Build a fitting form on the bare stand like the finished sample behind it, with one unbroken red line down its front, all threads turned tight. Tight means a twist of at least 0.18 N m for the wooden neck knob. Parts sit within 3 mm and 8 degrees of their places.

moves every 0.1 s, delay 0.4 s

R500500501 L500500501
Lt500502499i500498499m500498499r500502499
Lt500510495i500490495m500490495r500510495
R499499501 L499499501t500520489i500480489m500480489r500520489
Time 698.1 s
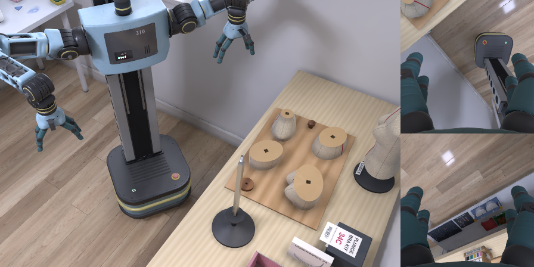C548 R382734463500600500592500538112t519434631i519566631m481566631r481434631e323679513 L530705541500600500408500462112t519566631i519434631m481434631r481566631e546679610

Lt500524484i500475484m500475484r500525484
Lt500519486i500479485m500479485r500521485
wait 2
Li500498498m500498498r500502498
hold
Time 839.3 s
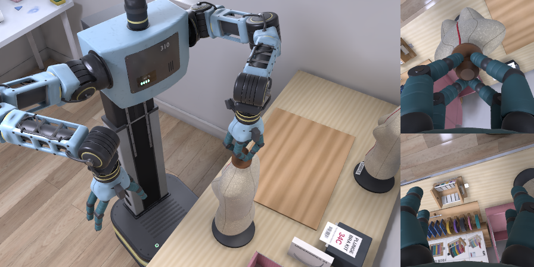C548 R448701378500600500575500566112t519434631i519566631m481566631r481434631e376646407 L527694415500600500588499547008t520512629i519488630m481497630r481507631e544649489

L500499502500537500500i502522489m501523484
L500500502500535500500i502522489m501523485
L500500502500526500500i502522488m501523484
Lt498488495i502524488m501525483r500475485
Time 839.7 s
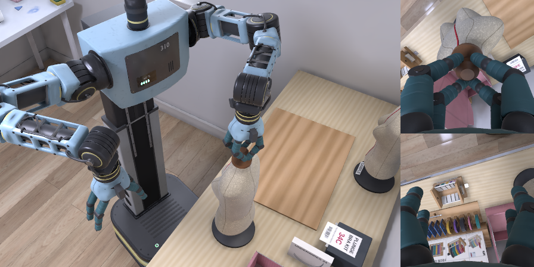C548 R448701378500600500575500566112t519434631i519566631m481566631r481434631e376646407 L527694415500600500595499530008t519512629i519488630m481497630r481507631e544650489

Lt498489495i502522489m501524484r500477486
Li502522489m501524484
Lt499487494i502525487m501526481r500474484
Lt499484493i502528484m501529478r500471481
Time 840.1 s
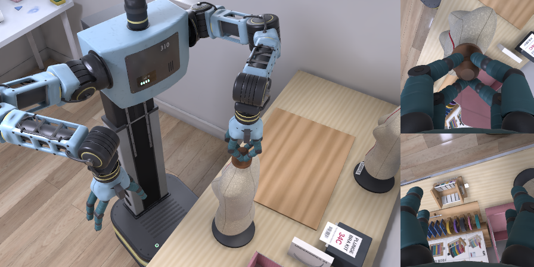C548 R447701378500600500575500566112t519434631i519566631m481566631r481434631e376646407 L527694414501600500600499497008t520512629i519488630m481497630r481507631e544650489

L501499502500502500500t499482491i502531481m501532475r500468478
L500499502500512500500i502530481m501531475
L500499502500523500500t498488495i502523488m501525482r500475485e498498499
L500499502500531500500t498490496i503522490m502524484r500477487
L500499502500535500500i503522490m502524484
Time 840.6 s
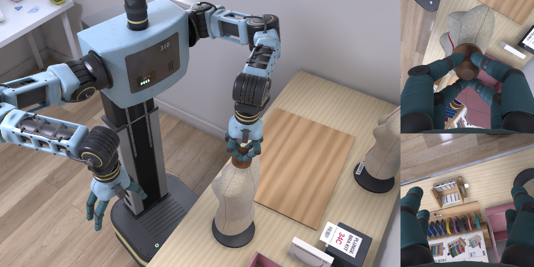C548 R448701378500600500575500566112t519434631i519566631m481566631r481434631e376646407 L527694414501600500599499488008t519512629i519488630m481497630r481507631e544651489

L500500502500537500500t498487495i503525487m502527481r500474484
L500500502500536500500t498489495i503522488m502524483r500477486
L500500502500526500500i503522488m502524483
Lt498487494i503525486m502527480r500474483
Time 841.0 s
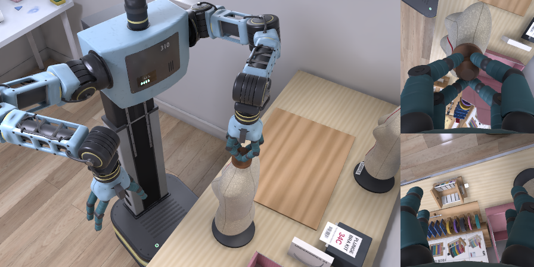C548 R448701378500600500575500566112t519434631i519566631m481566631r481434631e376646407 L527694415501600500595499470008t519512630i519488630m481497630r481507631e544650489

Lt498485493i503528484m502529478r500471481
Lt498483491i503530481m502532474r500468478
Li503530481m502532474
L500499502499501500500i503530481m502532474
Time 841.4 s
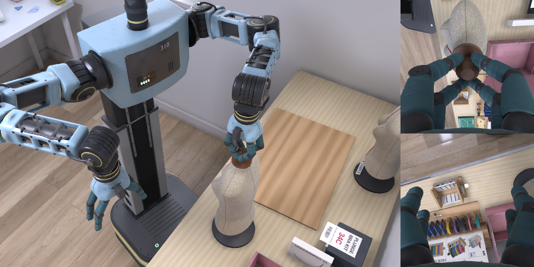C548 R447701378500600500575500566112t519434631i519566631m481566631r481434631e376646407 L527694415501600501578500437008t519512630i519488630m481497630r481507631e544651488

Li503530482m502532474
Lt498484492i503530482m502532474
Li503530482m502532474
L500499502500502500500i503530482m502532474
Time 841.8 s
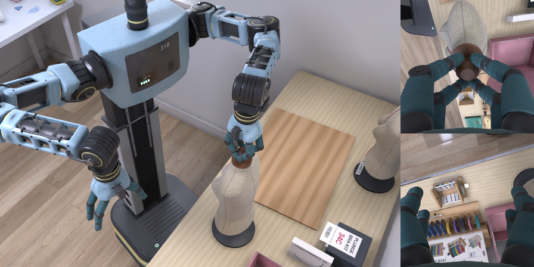C548 R448701378500600500575500566112t519434631i519566631m481566631r481434631e376646407 L527694415501600501575500434007t519511629i519488630m481497630r481507631e544652488

L500499502500512500500i503530482m502532474
L500499502500523500500i503530482m502532474
L500499502500531500500i503530482m502532474e499500499
L500499502500535500500i503530482m502532474
L500499502500537500500i503530482m502532473
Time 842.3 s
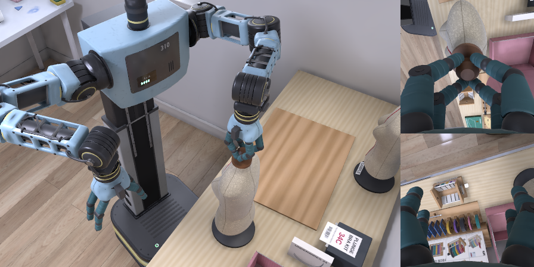C548 R448701378500600500575500566112t519434631i519566631m481566631r481434631e376646407 L527694415501600500574499433007t519511629i519488630m481497630r481507631e545652489

L500499502500536500500i503530482m502532473
L500499502500527500500i504530481m500529479
Li504530481
Li504530481
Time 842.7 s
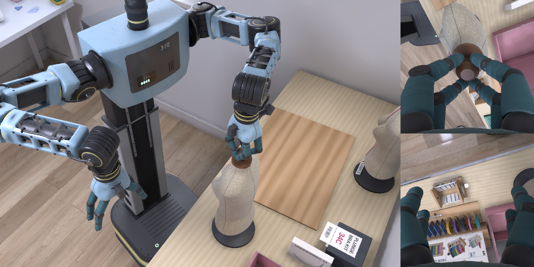C548 R448701378500600500575500566112t519434631i519566631m481566631r481434631e376646407 L527694415501600500553500415007t519511629i519488630m481497630r481507631e545652488

Li504530481
Li504530481
Li504530481
L500499502500502500500i504530481
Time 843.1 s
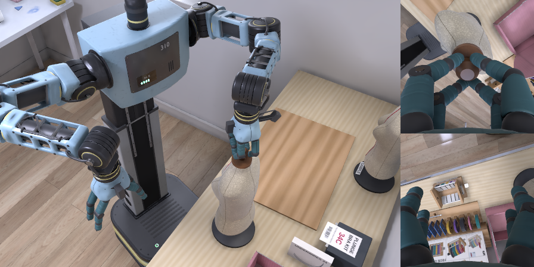C548 R448701378500600500575500566112t519434631i519566631m481566631r481434631e376646407 L527694415501600500524500403007t519511629i519488630m481498630r481507631e545653488

L500499502500512500500i504530481
L500499502500523500500i504530481
L500499502499531500500i504530481e500500500
L500499503499533500500i504530481
L500499503499526500500i504530481
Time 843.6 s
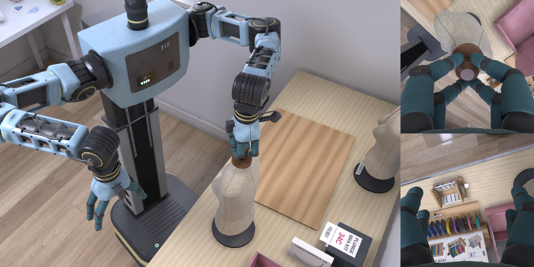C548 R448701378500600500575500566112t519434631i519566631m481566631r481434631e376646407 L527694415501600500523500403007t519511629i519488630m481498630r481507631e545653488

Li504530481m500529478
L500500502500507500500i504530481
Li505531480m500528479
Lt498485493i505530481
